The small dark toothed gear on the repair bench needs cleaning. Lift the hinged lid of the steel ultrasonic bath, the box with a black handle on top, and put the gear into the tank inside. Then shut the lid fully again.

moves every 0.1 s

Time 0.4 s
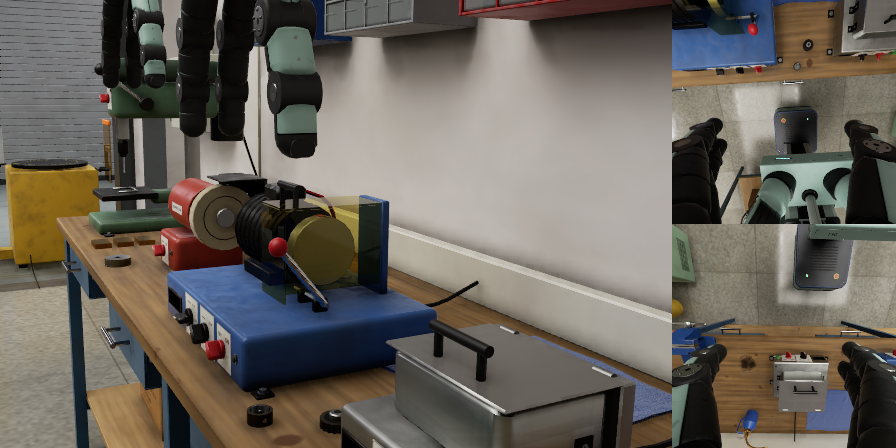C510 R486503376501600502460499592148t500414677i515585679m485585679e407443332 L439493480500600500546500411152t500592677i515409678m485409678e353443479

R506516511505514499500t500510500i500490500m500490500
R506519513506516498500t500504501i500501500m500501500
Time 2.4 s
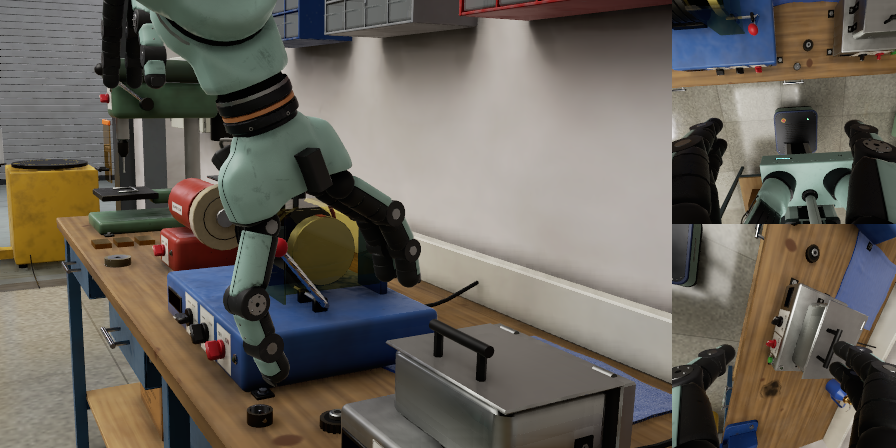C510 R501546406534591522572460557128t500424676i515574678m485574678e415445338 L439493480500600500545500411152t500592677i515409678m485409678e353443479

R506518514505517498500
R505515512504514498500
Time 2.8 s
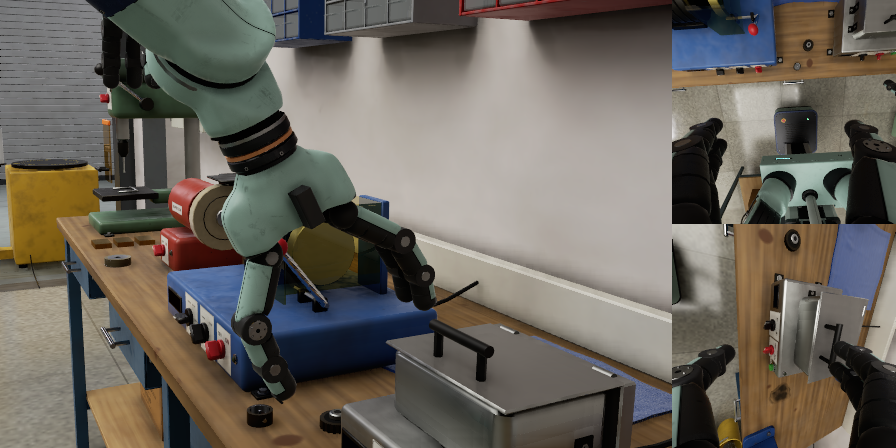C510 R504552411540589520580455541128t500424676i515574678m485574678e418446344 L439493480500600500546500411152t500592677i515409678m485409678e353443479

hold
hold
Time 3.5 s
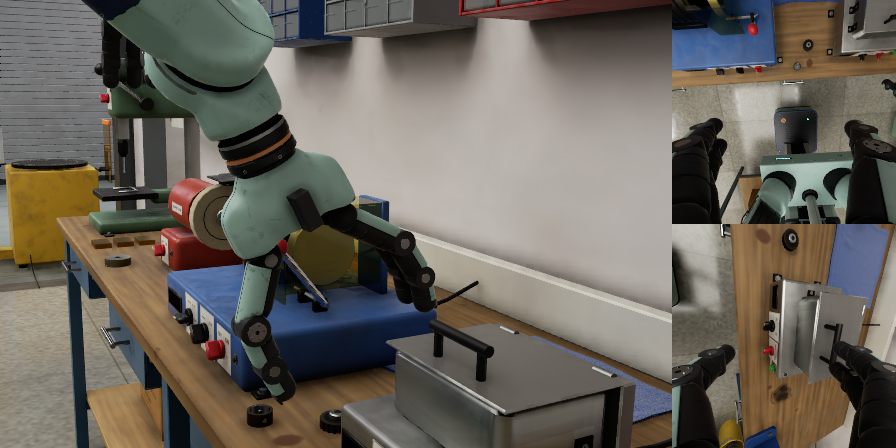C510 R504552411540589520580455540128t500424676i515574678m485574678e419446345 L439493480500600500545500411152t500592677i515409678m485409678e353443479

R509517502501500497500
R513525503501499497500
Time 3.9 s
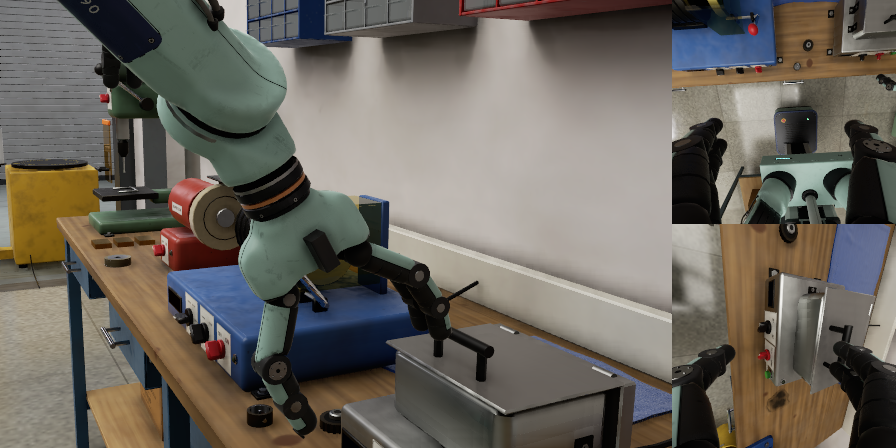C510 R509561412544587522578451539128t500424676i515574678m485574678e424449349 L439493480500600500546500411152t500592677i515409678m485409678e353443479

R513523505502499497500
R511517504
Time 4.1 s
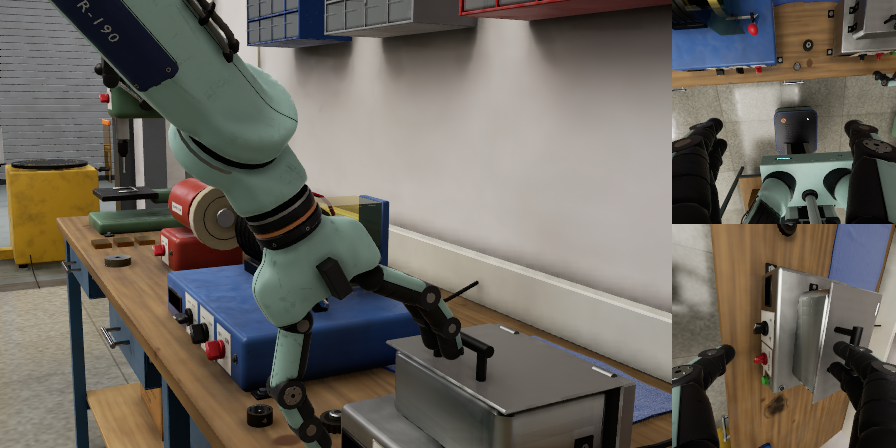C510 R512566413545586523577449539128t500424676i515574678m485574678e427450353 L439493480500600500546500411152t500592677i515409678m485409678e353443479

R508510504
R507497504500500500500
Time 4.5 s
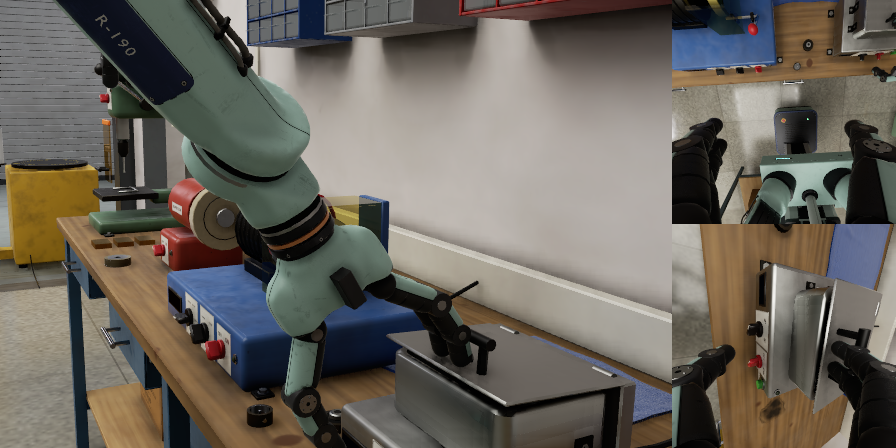C510 R514566414545586523577449539125t500424676i515572679m485572679e429452353 L439493480500600500545500411152t500592677i515409678m485409678e353443479

R512469506498500504500i500504499m500504499
R516466508498500505500
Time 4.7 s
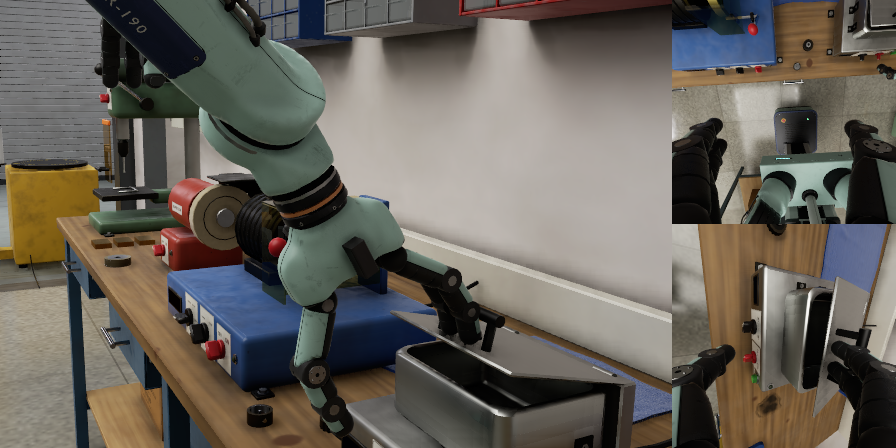C510 R517560415543587522578451540126t500424676i515572679m485572679e429452351 L439493480500600500545500411152t500592677i515409678m485409678e353443479

R519465510497500506500i500504499m500504499
R523465512497500506500i500504499m500504499
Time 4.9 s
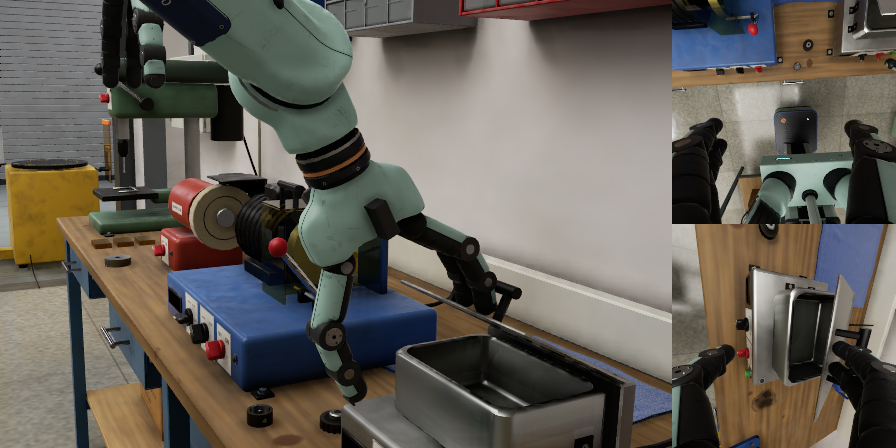C510 R520553417540589520580455541127t500424676i515574678m485574678e431453352 L439493480500600500546500411152t500592677i515409678m485409678e353443479

R527467514497500506500
R529472515497500506500
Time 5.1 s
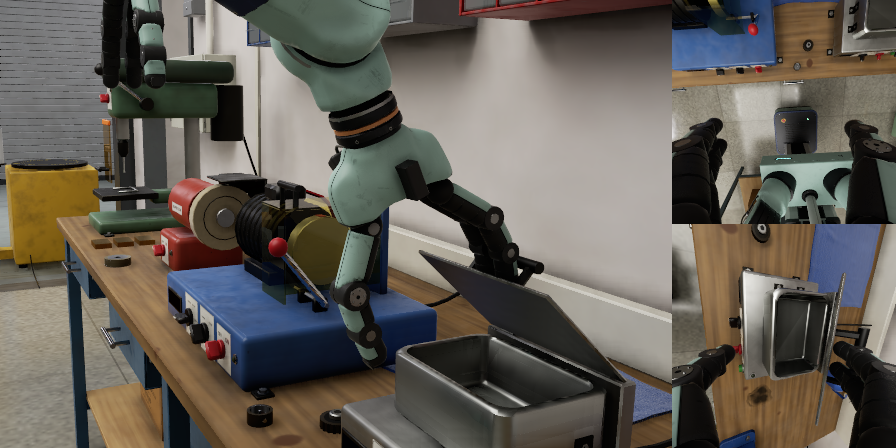C510 R526546420536591518581460542128t500424676i515575678m485575678e435455355 L439493480500600500546500411152t500592677i515409678m485409678e353443479

R528477515497500506500
R527482515498500505500i500502500m500502500
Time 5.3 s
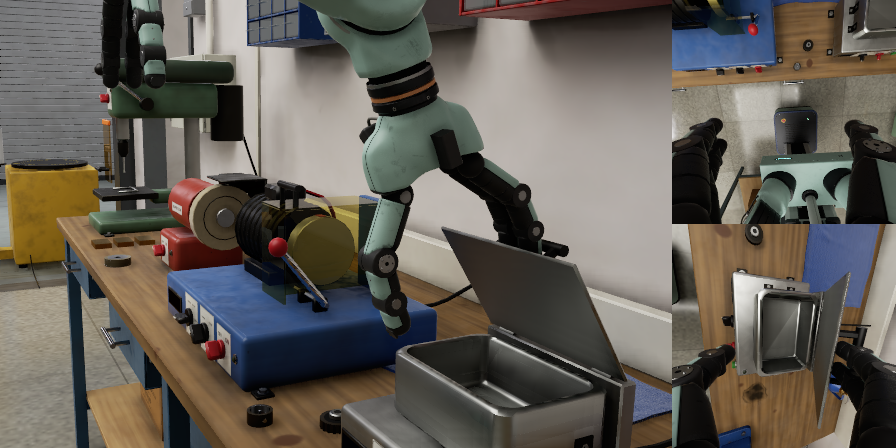C510 R532541423531594516583465542129t500424676i515575678m485575678e440460360 L439493480500600500545500411152t500592677i515409678m485409678e353443479

R526486514498500504500
R525490512498500503500
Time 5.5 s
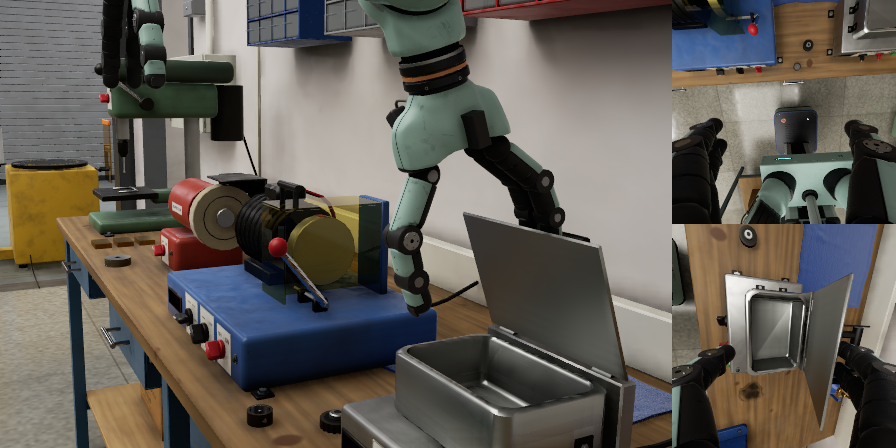C510 R537538426528595515585468543130t500424676i515576678m485576678e444465366 L439493480500600500545500411152t500592677i515409678m485409678e353443479

R524493511498500503500
R521495510498500502500i500500501
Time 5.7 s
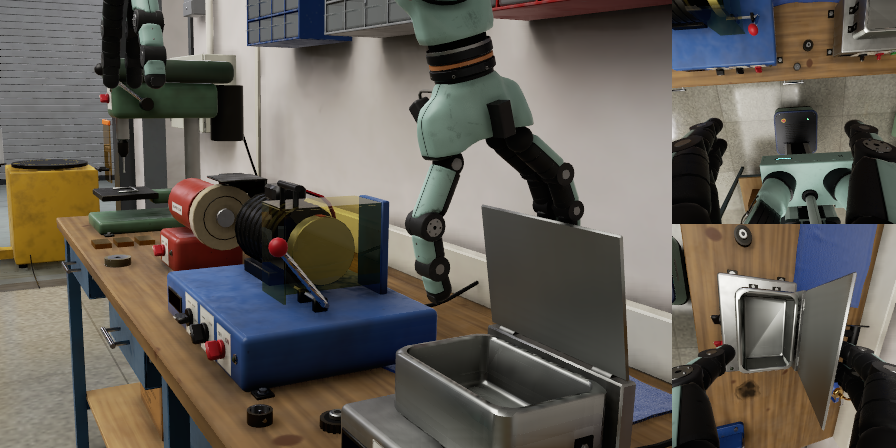C510 R542536428525596513585471544130t500424676i515576678m485576678e449471372 L439493480500600500545500411152t500592677i515409678m485409678e353443479

R512497507499500501500i500499500m500499500
Ri500499500
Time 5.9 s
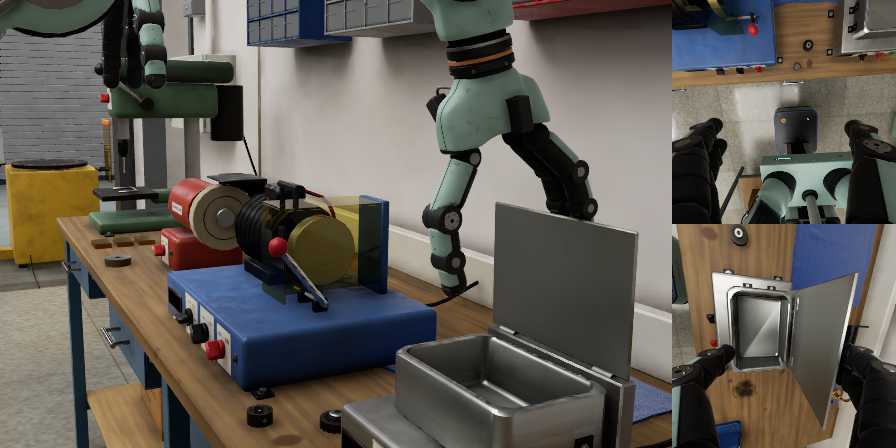C510 R545536430524596512586473544130t500424676i515576678m485576678e452476376 L440493480500600500545500411152t500592677i515409678m485409678e353443479

R500499500i500499500m500498500
Ri500499500
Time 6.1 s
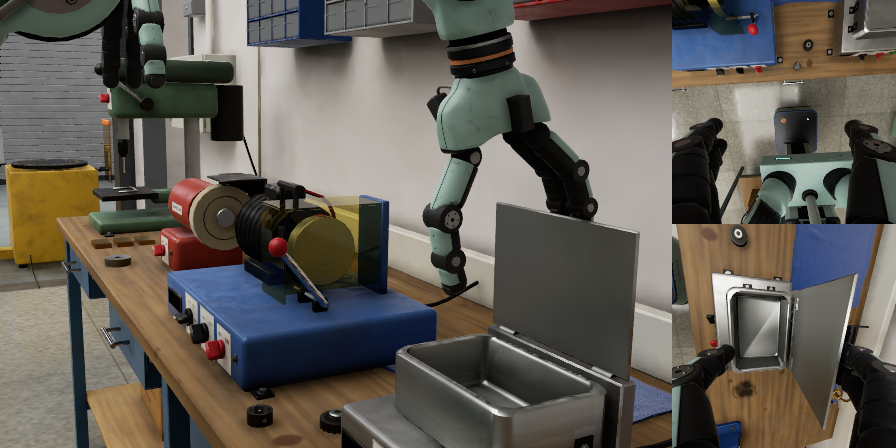C510 R545536430524596512586473544129t500424676i515575678m485575678e452476376 L439493480500600500545500411152t500592677i515409678m485409678e353443479

R500498500
R499489500
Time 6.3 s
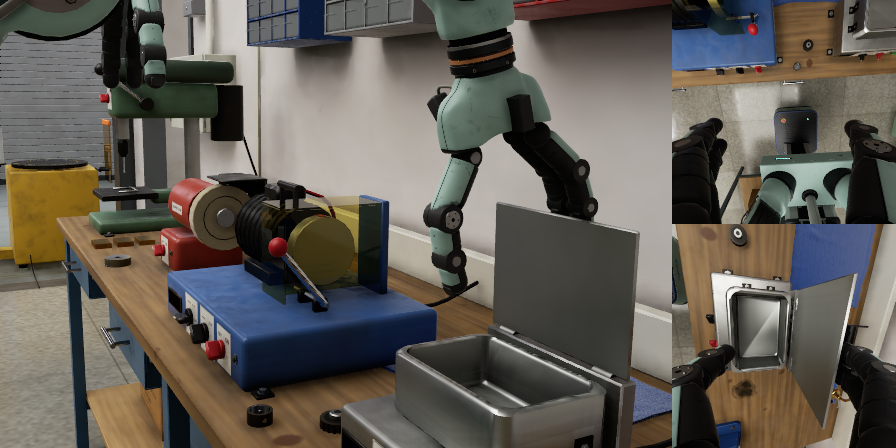C510 R545535430524596513586473544129t500424676i515575678m485575678e452476376 L439493480500600500545500411152t500592677i515409678m485409678e353443479

R497478500
R490474501499498500500
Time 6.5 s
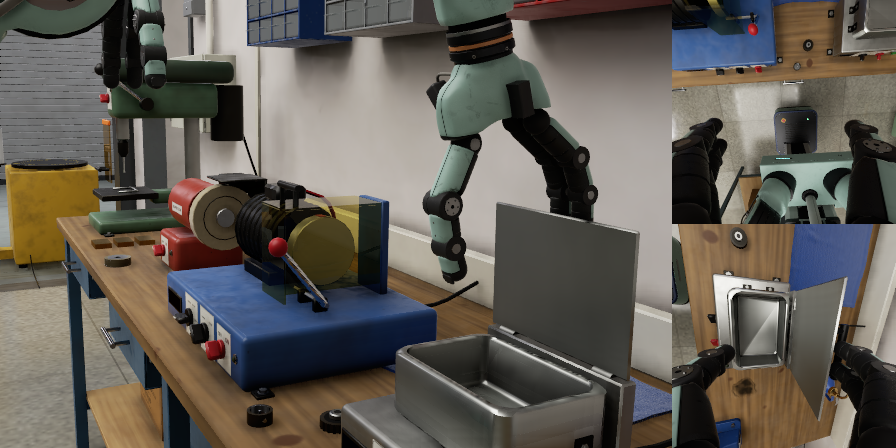C510 R544531430525596513586472544128t500424676i515575678m485575678e451475377 L439493480500600500545500411152t500592677i515409678m485409678e353443479

R482477503498496500500t500501500i500498500m500497500
R470490511497492501500t500505500i500495500m500495500
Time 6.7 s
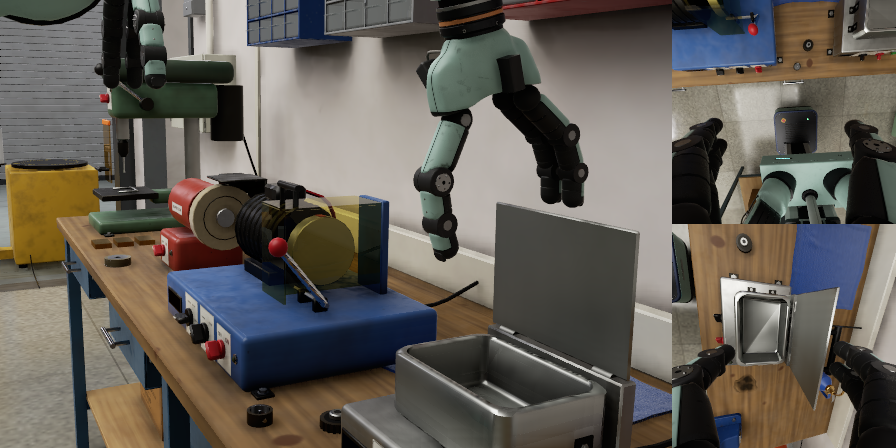C510 R541526431524596512584473547128t500424676i515574678m485574678e449472377 L439493480500600500545500411152t500592677i515409678m485409678e353443479

R461503519497489502500t500505501i500496501m500495501
R463517528496487503500t500500501i500499500m500498500
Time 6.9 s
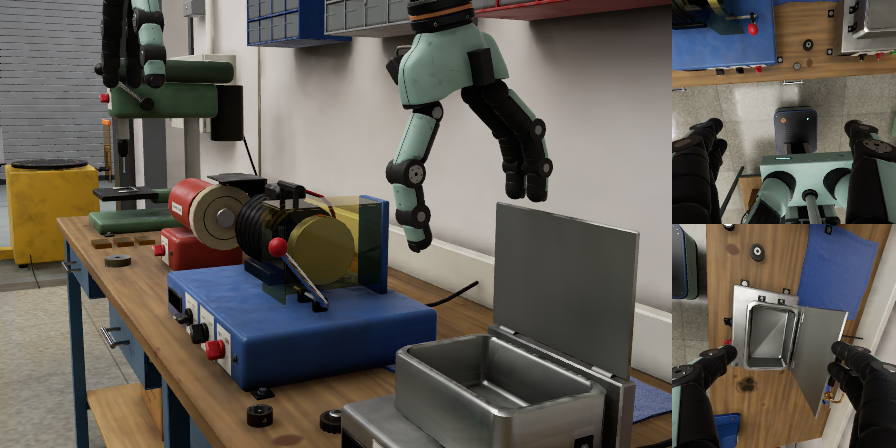C510 R533526434522597512580475554121t500427677i515571678m485571678e445468375 L439493480500600500545500411152t500592677i515409678m485409678e353443479

R469524533496486503500t500501500i500497500m500496500
R473529536496486503500t500505500i500494500m500495500
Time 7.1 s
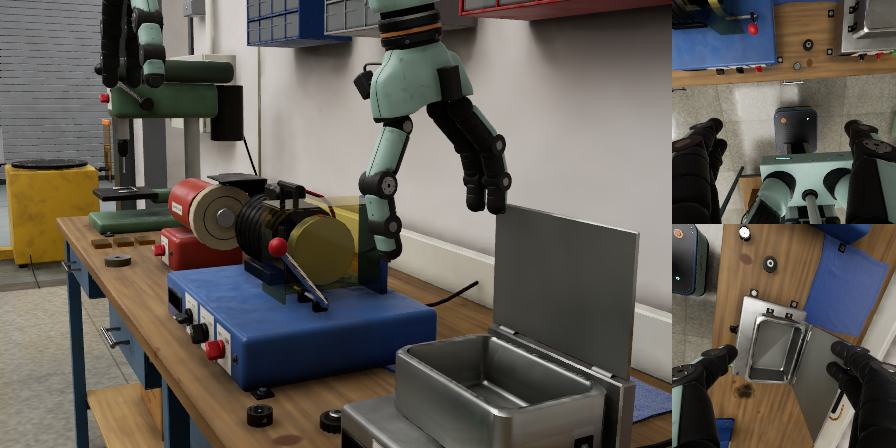C510 R526531441519597511575478563121t500427677i515571678m485569678e444467378 L439493480500600500546500411152t500592677i515409678m485409678e353443479

R474529536496487503500t500509499i500491500m500494500
R474528536496487503500t500510500i500489500m500492500
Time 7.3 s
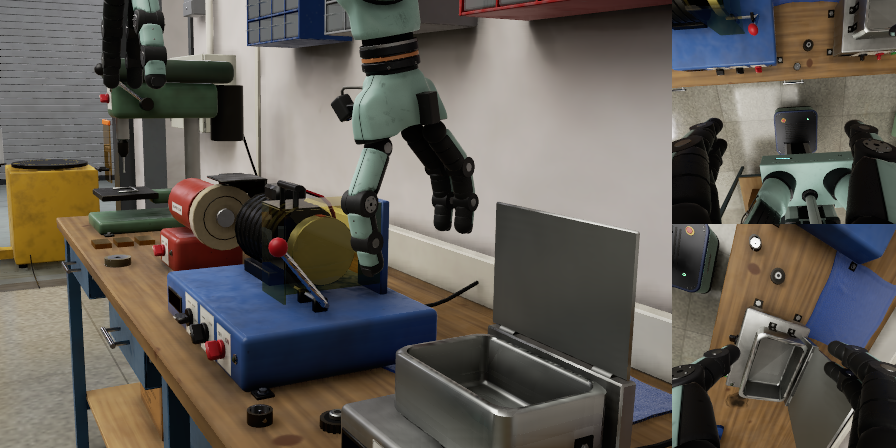C510 R520538449516598510569482570111t500432677i515566678m485566678e444469382 L439493480500600500546500411152t500592677i515409678m485409678e353443479

R475528536496487503500t500509500i500489500
R475529536496487504500t500507500i500490500m500492500
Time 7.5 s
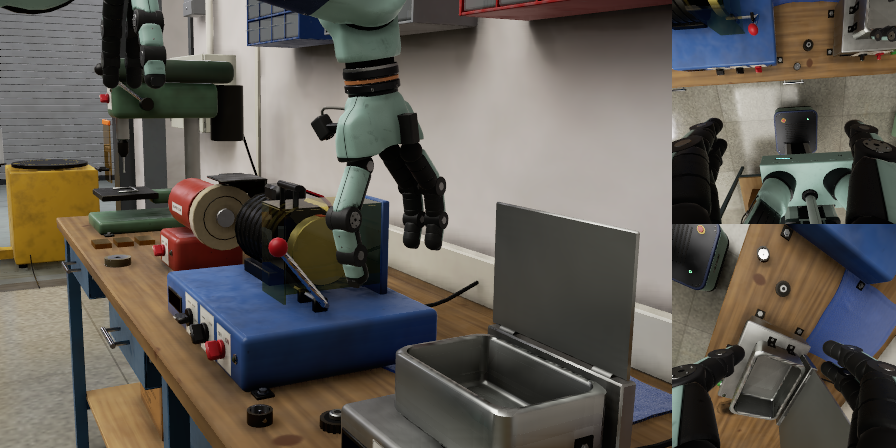C510 R515543456513599508562485577100t500438677i515559678m485561678e444471387 L439493480500600500545500411152t500592677i515409678m485409678e353443479

R475531535496487504500t500506500i500495500m500494500e504519525
R477533533496487503500t500506500i500495500m500492500e504520523
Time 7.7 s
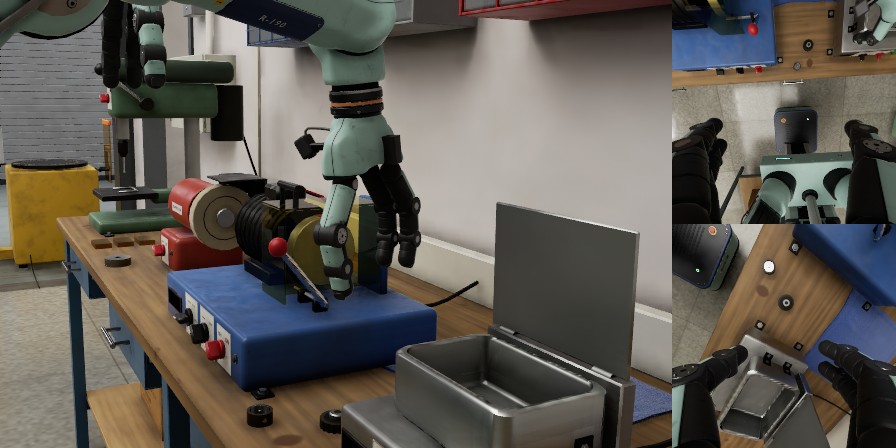C510 R509550464510599506555490583092t500441677i515554678m485557678e444476393 L439493480500600500545500411152t500592677i515409678m485409678e353443479

R479537529497487503500t500507500i500494500m500491500e504521523
R483542524497488503500t500507500i500491500m500489500e504523521
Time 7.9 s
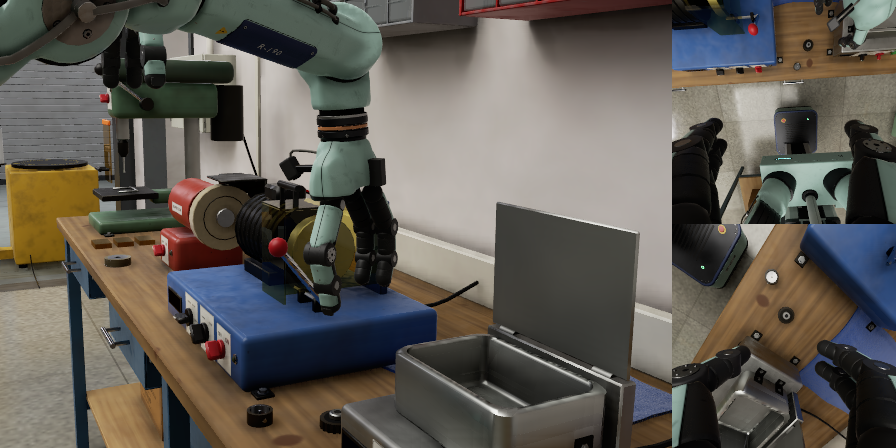C510 R505558470507600504546493588084t500445677i515552678m485552678e445480398 L439493480500600500545500411152t500592677i515409678m485409678e353443479

R488546519498490503500t500508500i500495500m500489500
R493549511498492503500t500509500i500494500m500489500
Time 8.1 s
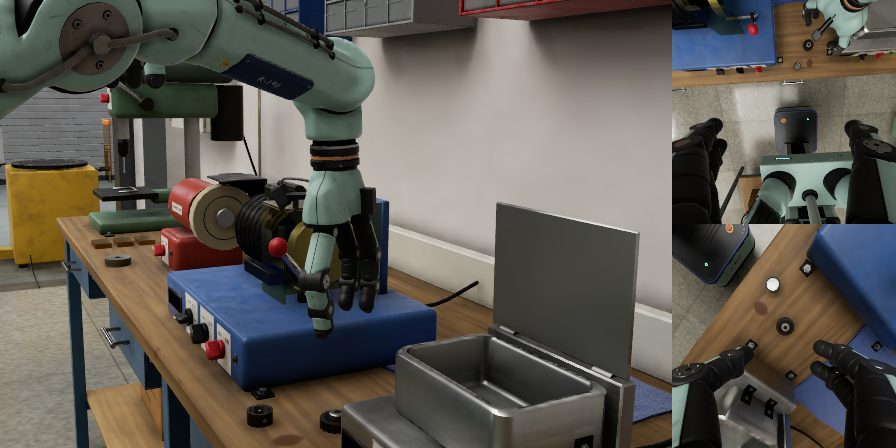C510 R502568475504600502540496592074t500450677i515547678m485546678e446486402 L439493480500600500545500411152t500592677i515409678m485409678e353443479

R497551504498493503500t500510500i500495500m500495500
R500550500499494503500t500505500i500495500m500496500
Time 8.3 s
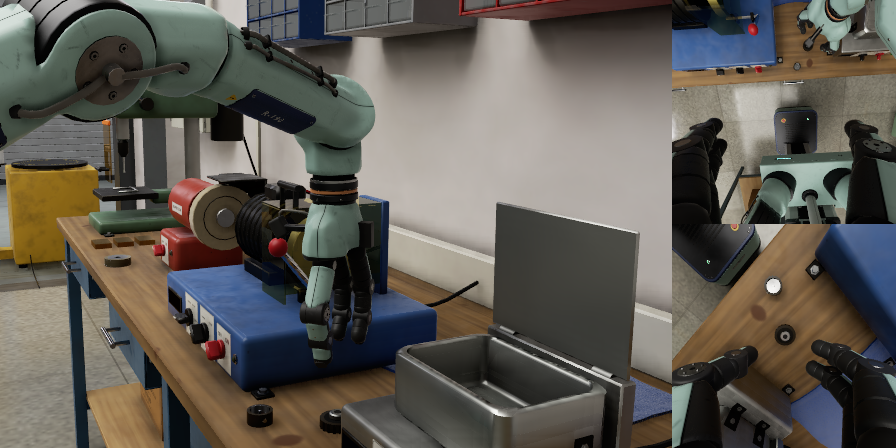C510 R501578476502600500535499594064t500456677i515544678m485540678e448491405 L439493480500600500545500411152t500592677i515409678m485409678e353443479

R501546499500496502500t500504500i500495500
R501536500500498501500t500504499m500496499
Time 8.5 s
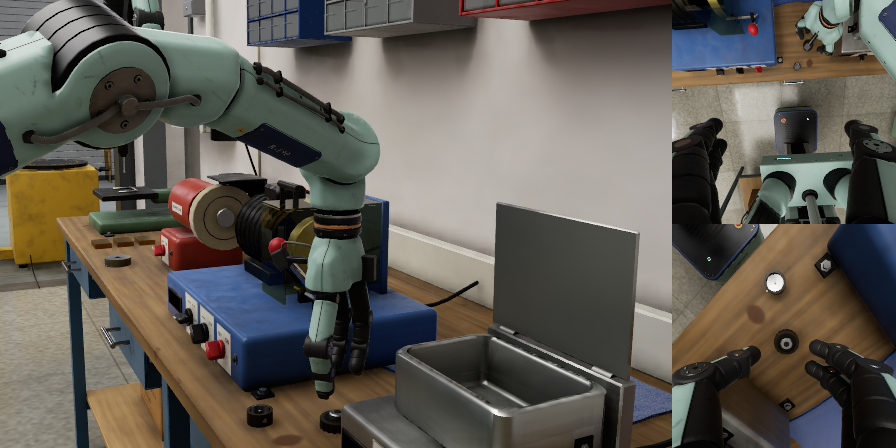C510 R501589475500600500531500595060t500458677i515542678m485540678e451496406 L439493480500600500545500411152t500592677i515409678m485409678e353443479

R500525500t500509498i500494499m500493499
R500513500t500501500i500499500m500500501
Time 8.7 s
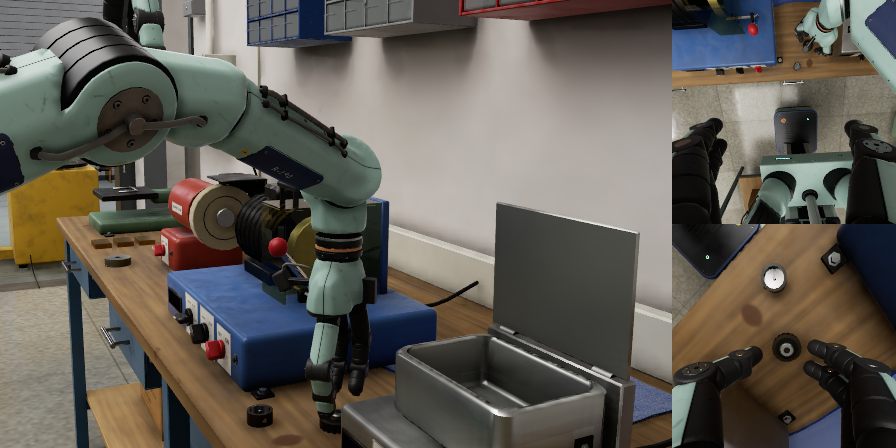C510 R501594475500600500531500595053t500462676i515539678m485537677e452499407 L439493480500600500545500411152t500592677i515409678m485409678e353443479

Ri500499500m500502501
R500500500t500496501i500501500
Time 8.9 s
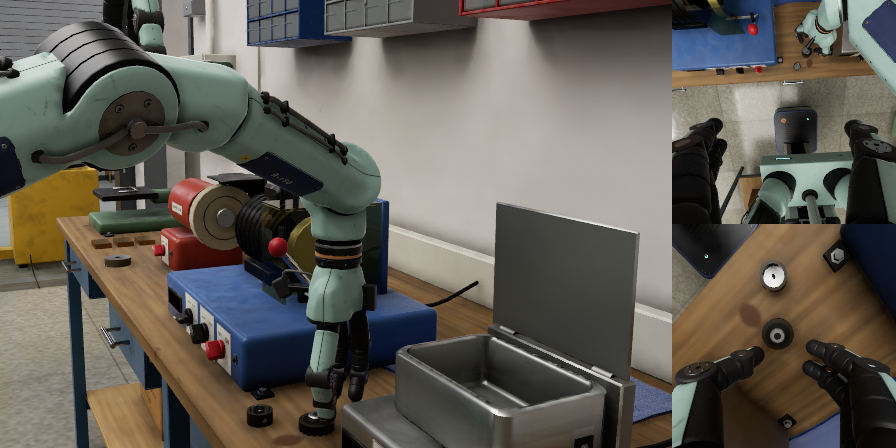C510 R501596475500600500531500595053t500462676i515538678m485537678e452500407 L439493480500600500545500411152t500592677i515409678m485409678e353443479

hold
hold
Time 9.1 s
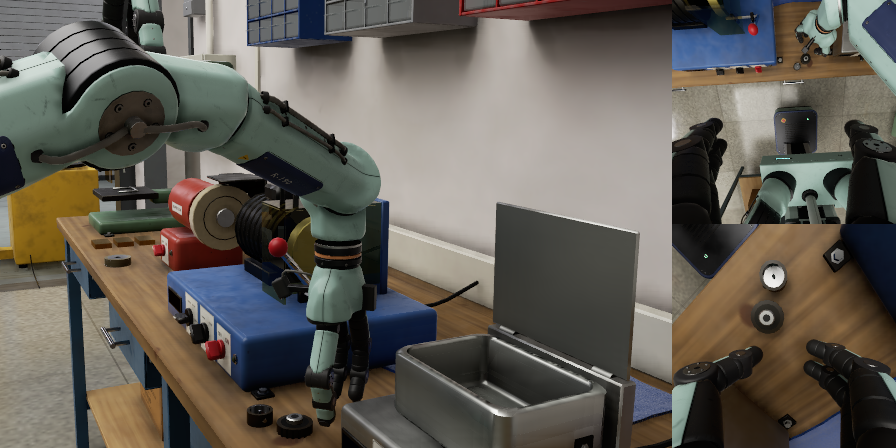C510 R501596475500600500531500595055t500460677i515538678m485538678e452500406 L439493480500600500545500411152t500592677i515409678m485409678e353443479

hold
R490500499t500501500m500499500
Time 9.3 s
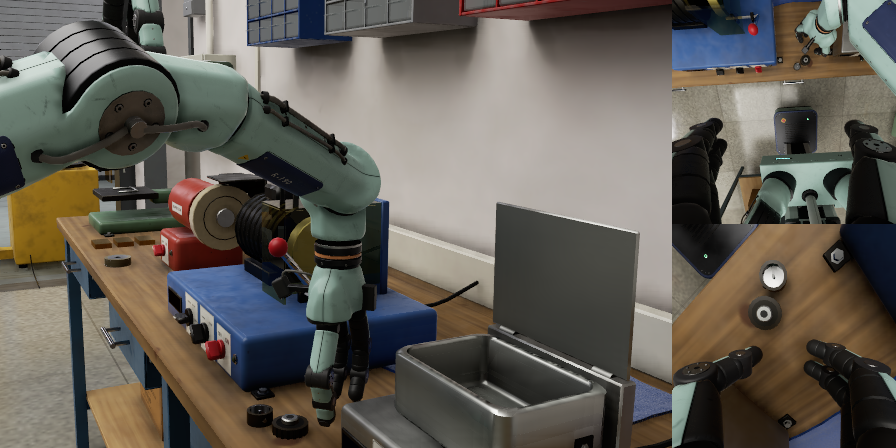C510 R501596475500600500531500595056t500460677i515539678m485538678e452500406 L439493480500600500545500411152t500592677i515409678m485409678e353443479

R481502497t500504499i500497499m500497499
R480506497t500501500i500499500m500498500
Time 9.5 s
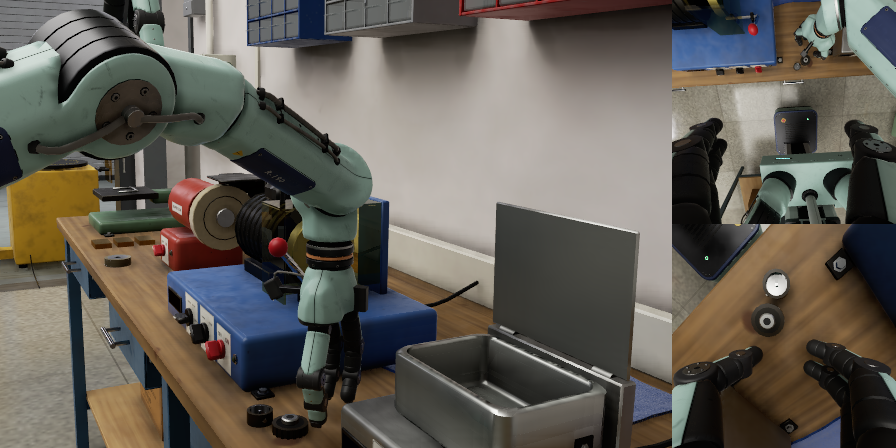C510 R497596475500600500531500595054t500461676i515538678m485538678e451496405 L439493480500600500545500411152t500592677i515409678m485409678e353443479

R485510498t500502500i500499500m500498500
R492513499t500506499i500496500m500495499
